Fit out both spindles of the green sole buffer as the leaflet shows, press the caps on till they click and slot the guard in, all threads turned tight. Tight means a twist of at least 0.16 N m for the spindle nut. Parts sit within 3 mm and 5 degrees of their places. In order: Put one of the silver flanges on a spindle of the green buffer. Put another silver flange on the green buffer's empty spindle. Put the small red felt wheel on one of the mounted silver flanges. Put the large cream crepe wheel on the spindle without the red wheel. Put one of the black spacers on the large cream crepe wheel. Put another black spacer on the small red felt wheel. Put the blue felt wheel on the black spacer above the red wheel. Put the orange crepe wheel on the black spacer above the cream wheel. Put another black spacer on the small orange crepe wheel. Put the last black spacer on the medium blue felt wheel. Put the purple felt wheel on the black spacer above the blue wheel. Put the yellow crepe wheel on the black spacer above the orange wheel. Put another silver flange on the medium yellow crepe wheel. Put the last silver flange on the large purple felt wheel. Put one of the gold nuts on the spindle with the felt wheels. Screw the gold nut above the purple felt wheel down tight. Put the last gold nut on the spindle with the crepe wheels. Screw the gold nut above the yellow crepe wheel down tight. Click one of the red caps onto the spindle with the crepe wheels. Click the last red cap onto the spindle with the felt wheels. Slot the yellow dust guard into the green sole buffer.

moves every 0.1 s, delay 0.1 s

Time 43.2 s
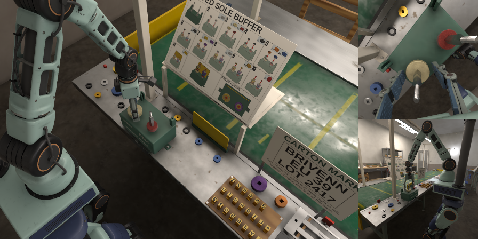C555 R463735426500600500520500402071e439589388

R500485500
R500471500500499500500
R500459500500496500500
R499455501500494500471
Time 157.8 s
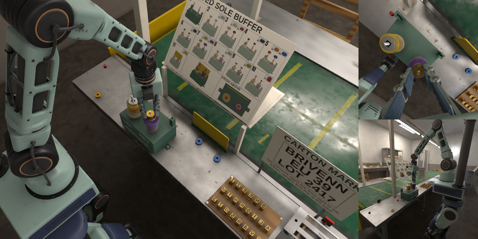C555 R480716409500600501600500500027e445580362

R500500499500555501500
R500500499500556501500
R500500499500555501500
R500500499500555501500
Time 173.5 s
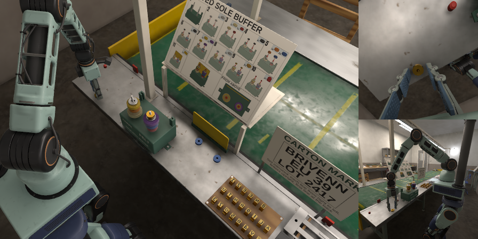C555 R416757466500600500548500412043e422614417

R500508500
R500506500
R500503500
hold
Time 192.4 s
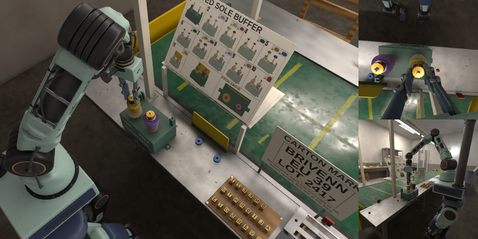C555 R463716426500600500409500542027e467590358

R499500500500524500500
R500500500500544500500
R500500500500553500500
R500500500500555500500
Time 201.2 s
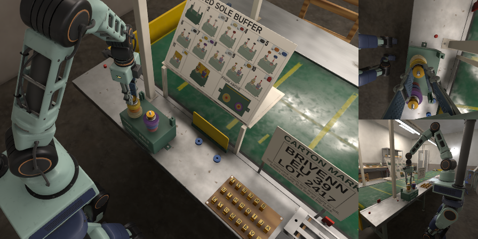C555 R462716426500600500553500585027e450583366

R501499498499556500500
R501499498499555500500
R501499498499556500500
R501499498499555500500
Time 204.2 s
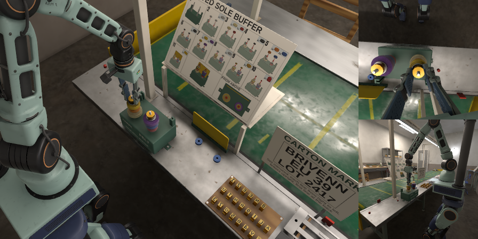C555 R462717426500600499410500543027e426582379

R502499502501496500500
R500499500500490500500
R499500500500472500500
R499500500500455500500
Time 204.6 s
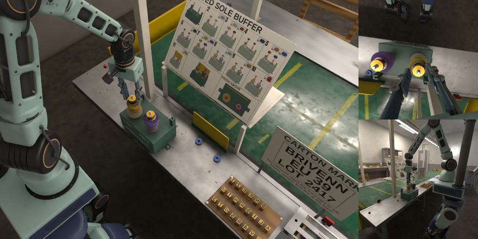C555 R463716426500600500403500523040e427581378

R500500499500447500500
R500500500500445500500
R500500500500445499500
R500500500500445499500
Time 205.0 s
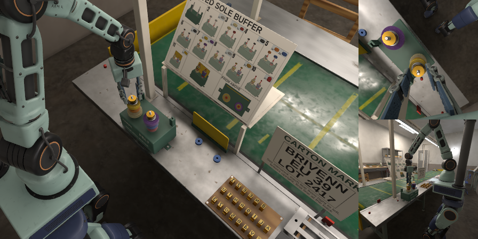C555 R463716426500600500417500444040e431581376

R500500499500446500500
R500500499500446500500
R500500500500446500500
R500500500500445500500
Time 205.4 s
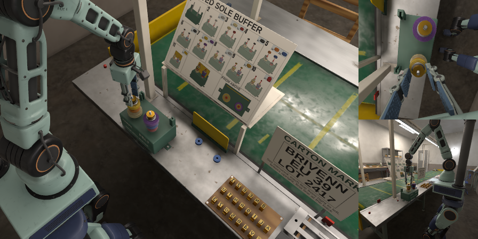C555 R463716426500600500484500401040e435581374

R500500500500445500500
R500500500500445500500
R500500500500445500500
R500500500500445500500
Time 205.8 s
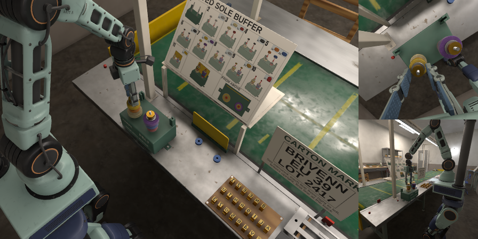C555 R463716426500600500563500422040e439581372

R500500500500446500500
R500500500500446499500
R500500500500445499500
R499501500500445500500
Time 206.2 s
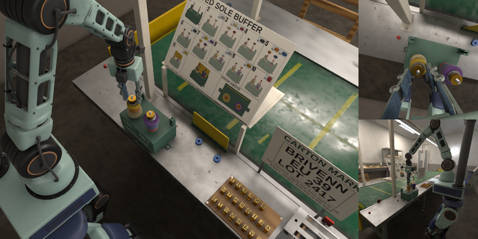C555 R463716426500600500600500494040e443582370

R500501500500446500500e515503493
R500500500500446500500
R500500499500445500500
R499500500500446500500
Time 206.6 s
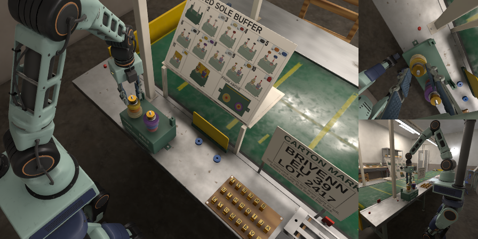C555 R463716426500600500572500569040e449583367

R499500500500446500500
R500500500500446500500
R500500499500445500500
R500500500500445500500
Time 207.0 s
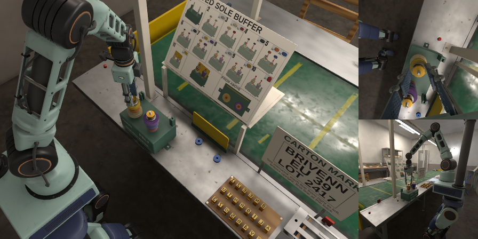C555 R463716426500600500498500600040e455585364

R500500500500446500500
R500501500500445500500
R500501500500445500500
R500500500500450500500
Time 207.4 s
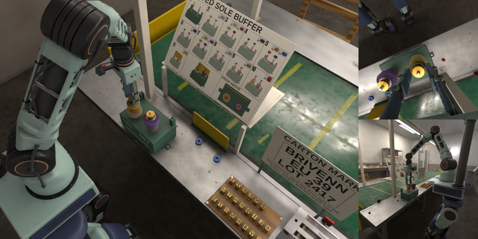C555 R463716426500600500424501566040e463588361

R500500500501469501500
R500500499500489501500
R500500500
R499500501500500500477
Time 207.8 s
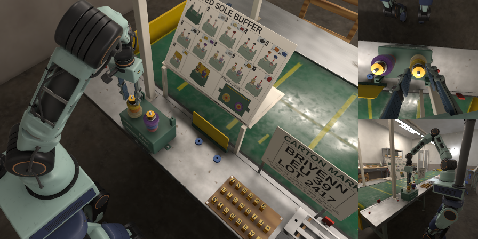C555 R463716426500600500409500542040e466590359

hold
hold
hold
hold
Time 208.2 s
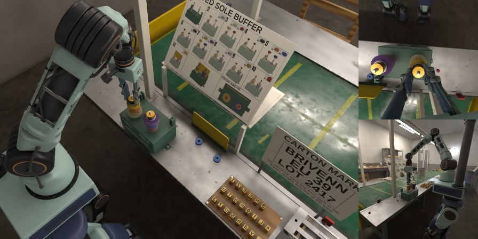C555 R463716426500600500409500542027e466590359

hold
R500500500500504500500
R500500500500524500500
R500500500500544500500
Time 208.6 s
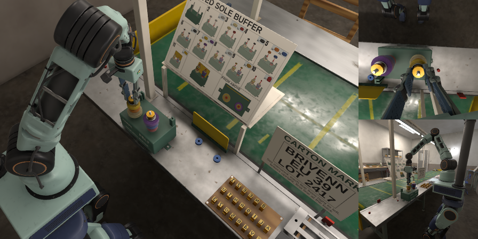C555 R463716426500600500417500556027e464589360

R500500500500552500500
R500500500500555500500
R500500500500556500500
R501500500500555500500
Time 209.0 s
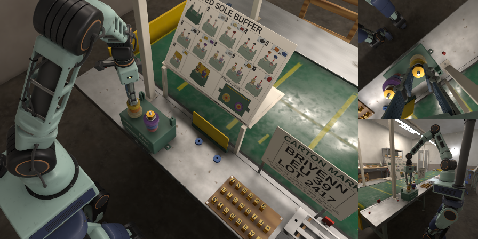C555 R462717426500600500483500599027e456585364

R501500500499555500500
R501500499499555500500
R501500499500555500500
R501500499499555500500
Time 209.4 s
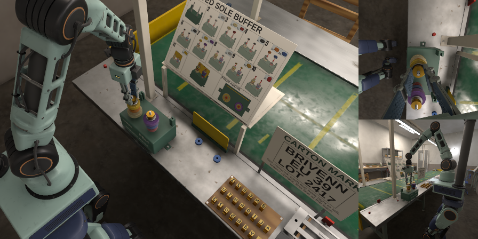C555 R462717426500600501561500579027e449583367

R501500499499555500500
R501500498499554500500
R501500498499555500500
R500500498499555500500
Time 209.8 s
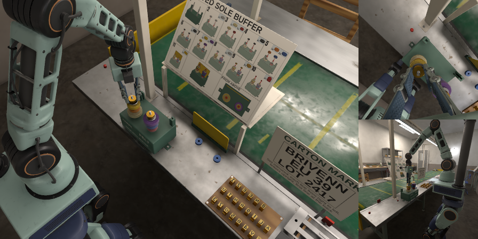C555 R463717427500600500600500508027e443582370

R500500498500555501500
R500500498500554501500
R500500498499543501500
R499500498499533501500
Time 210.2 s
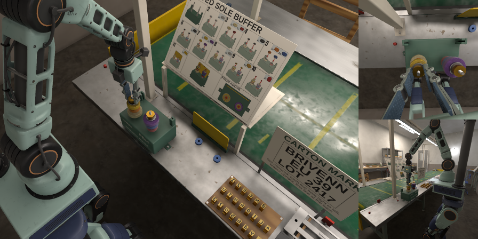C555 R463717426501600500577500437027e439581372

R499500499500523501500
R499500499500516501500
R499499499500508501500
R499499499500503501500
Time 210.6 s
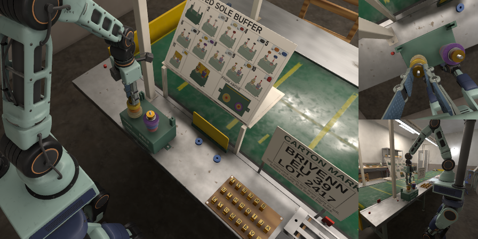C555 R463717426501600500559500419027e438581373

hold
hold
R499499499500500501513
hold
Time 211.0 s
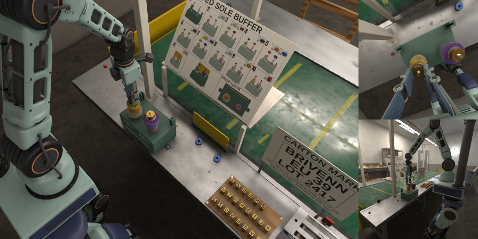C555 R463717426501600500559500419029e438581373

hold
hold
R500496500
R500487500
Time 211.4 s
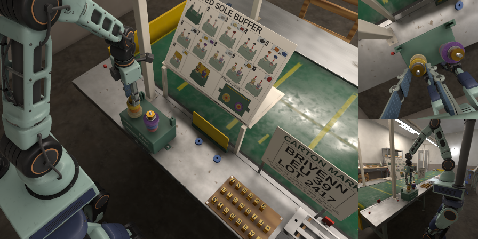C555 R463716426500600500559500419040e438581372

R499480506500499500500
R496478515500498500500
R494485525499497500488
R492497532499497500500e508508516
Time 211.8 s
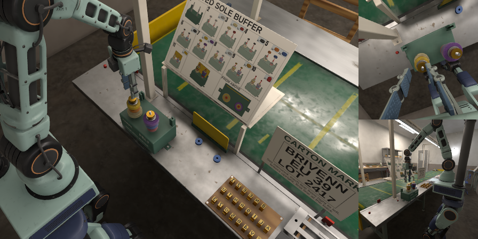C555 R461708432500600500560500420039e435580371

R492512536500497500500
R493526534500497500500
R493536530500496500500
R494544525501496500500
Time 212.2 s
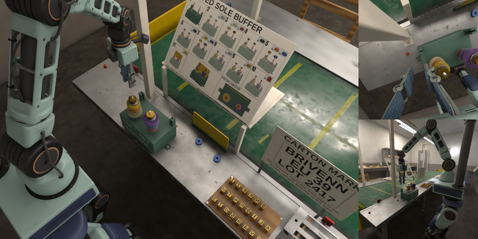C555 R458717447500600499564499424028e441588385

R495546519501496500500
R496548516501496500500
R497548514501496500500
R498547510501497499500
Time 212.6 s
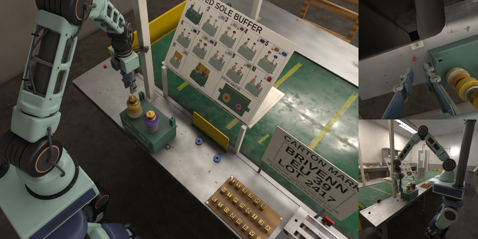C555 R456738454499600499569500428028e446601400

R499541506501497499500
R499535504
R500526502501499500500
R500519500501499500500
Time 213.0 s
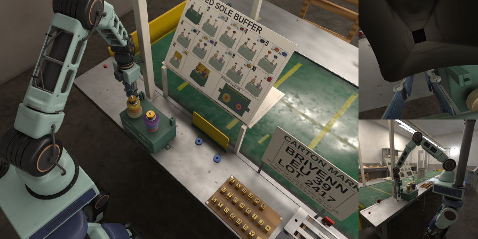C555 R455754456500600499571499430028e447611408

R500510500
R500504499
hold
hold
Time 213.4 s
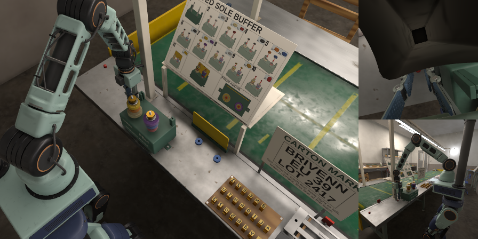C555 R455757456500600500571500430028e448613409

hold
R500505501
R500509501
R500509500
R500506500
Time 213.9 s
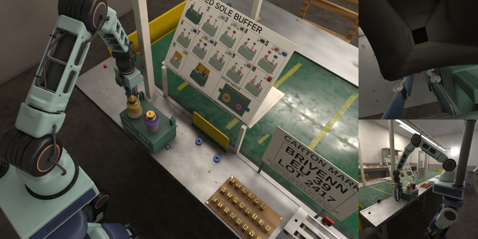C555 R455759456500600500571500430028e448615411

R500503500
hold
R500500500500500500479
hold
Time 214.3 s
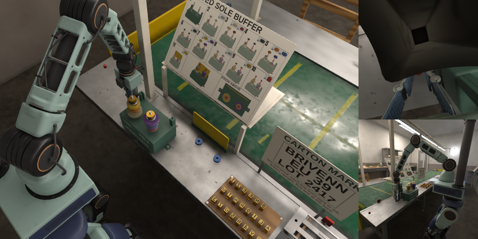C555 R455760456500600500571500430028e448615411

hold
hold
hold
hold
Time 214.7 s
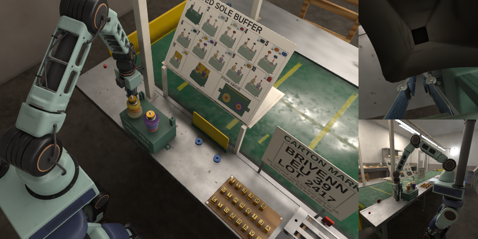C555 R455760456500600500571500430014e448615411

R500498500
R500490499
R500479498
R502466494
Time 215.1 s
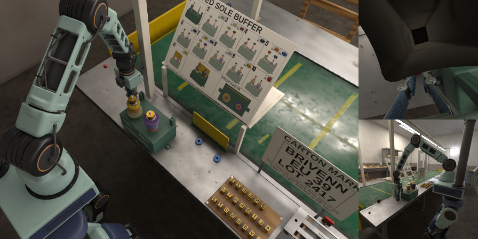C555 R455757456500600500571500430014e447612409

R503455490
R504450486
R505450483
R506451480
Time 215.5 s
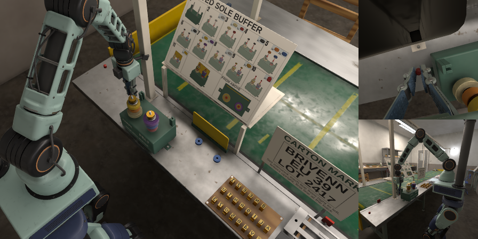C555 R457738451500600501571500430014e445597396

R506451478
R506453476
R507456473
R509463468
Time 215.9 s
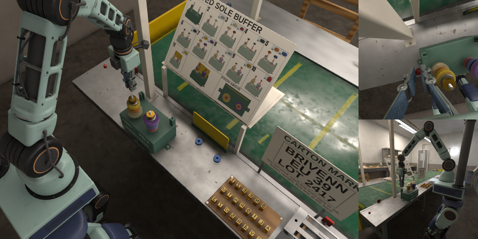C555 R460717442501600501571500430014e440584378

R510471465
R509482471
R507491480
R504497490
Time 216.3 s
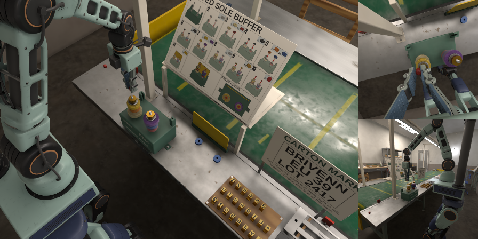C555 R464705428500600500571500430014e436579366

hold
R500500500
hold
hold
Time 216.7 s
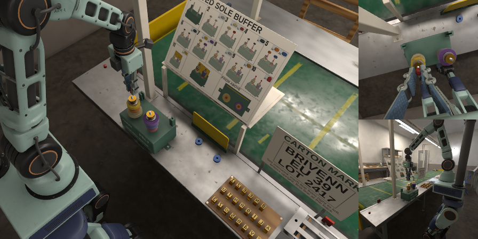C555 R464705427500600500571500430014e435578366

R499503500
R498506499
R497508499
R498509500
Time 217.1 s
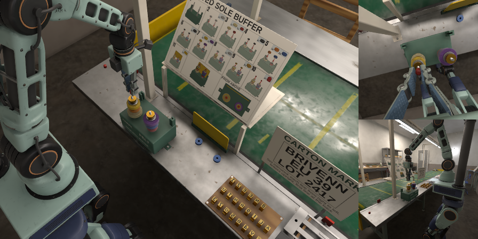C555 R464707426500600500571500430014e436579367

R499510500
R500510500
R500510499
R500510499
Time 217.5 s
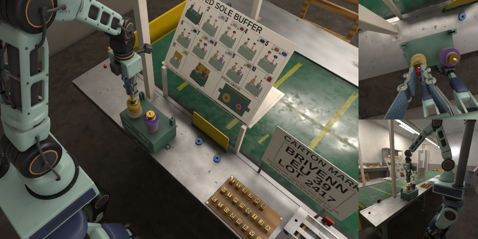C555 R463711426500600500571500430014e438580369

R500509500
R500508500
hold
R500507500500500500500
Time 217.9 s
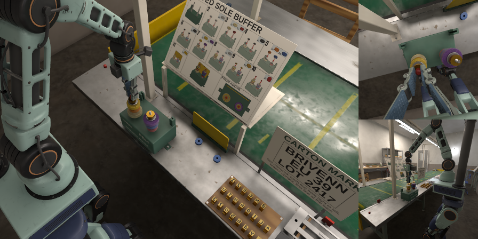C555 R463713426500600500571500430014e438580370

R500505499
R500502500
R500500500
R500499500
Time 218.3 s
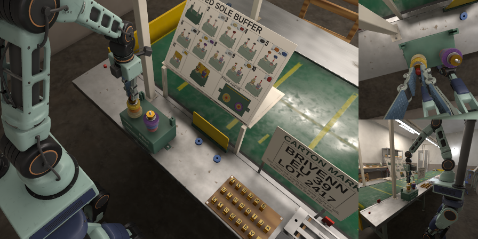C555 R463713426500600500571500430014e438580370

R500498500
hold
hold
R500500500
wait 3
R500500500500500500514
hold
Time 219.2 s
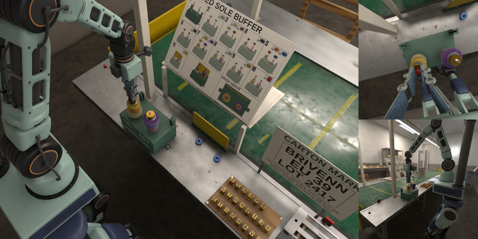C555 R463713426500600500571500430014e438580370

hold
hold
hold
hold
R500496500
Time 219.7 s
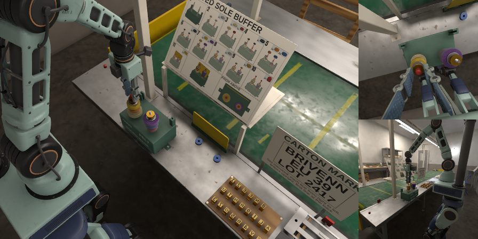C555 R463713426500600500571500430028e438580370

R500487500
R498479504
R493478512
R487484522
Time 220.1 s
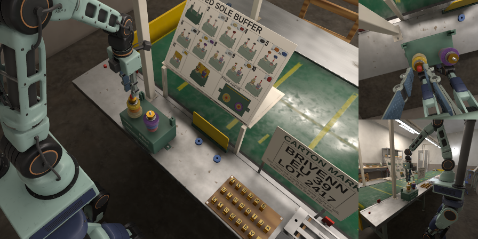C555 R462705429501600500571500430028e435579367

R482492533
R478501540
R476508544
R475513545
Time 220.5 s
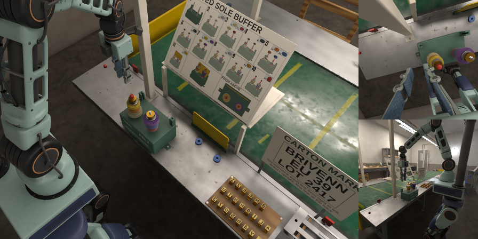C555 R453704445501600499571499430028e436582377

R476516542
R476519542
R478522541
R479526540501500501500
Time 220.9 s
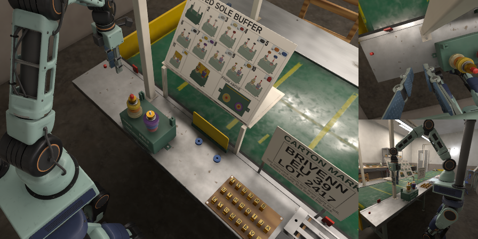C555 R442712464501600499571499430028e436592393

R480528538
R481529538
R480529538
R480529538
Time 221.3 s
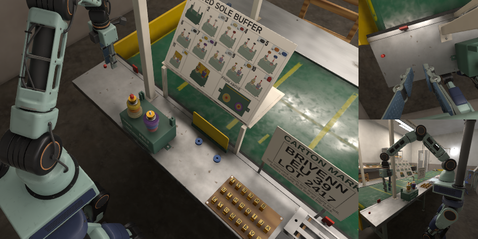C555 R433725480500600499571499430028e434605409

R480529539
R481529538
R481529538
R481529538
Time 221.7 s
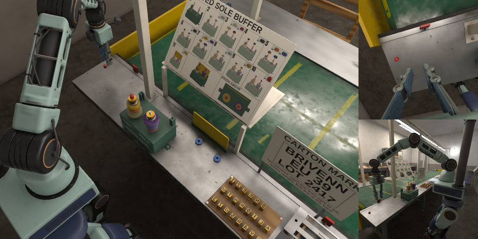C555 R424738497500600499571499430028e429623422

R482530535
R485530530
R489529522
R494526514
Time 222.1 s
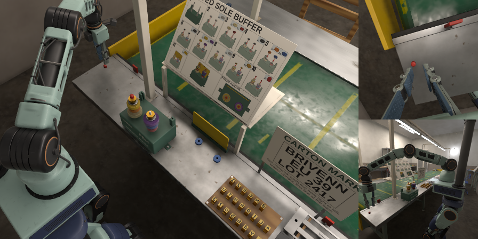C555 R418751509500600499571499430028e422645430

R498519506
R501512502
R501505501
hold
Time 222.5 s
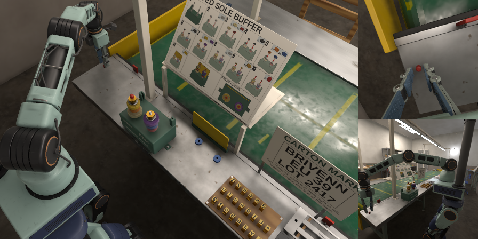C555 R417756511500600500571500430028e422651431

hold
R500500500
R500502500
R501507500
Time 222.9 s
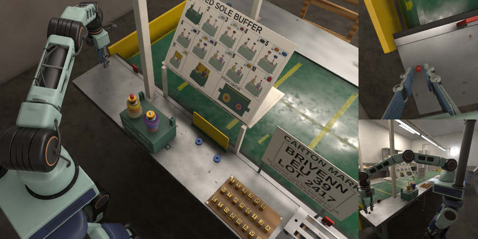C555 R417757511500600500571500430028e422650431

R501510500
R501508500
R500504500
R500502500
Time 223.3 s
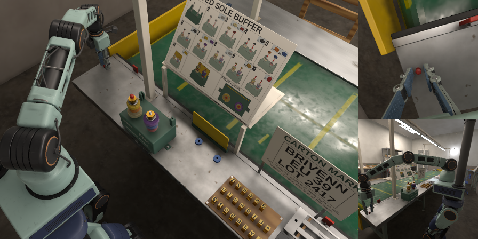C555 R417760511500600500571500430028e422653431

hold
hold
R500500500500499500479
hold
hold
